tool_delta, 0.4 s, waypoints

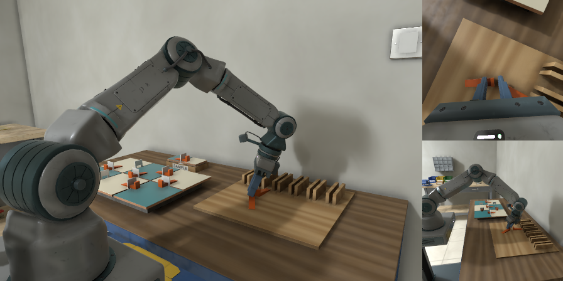R 120 342 842, -37 93 5, 13 0 99, 24. Base. Camera 1202, 0 21 98, 100 2 0

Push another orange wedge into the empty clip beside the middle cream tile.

R499500504500500500500 B500500500
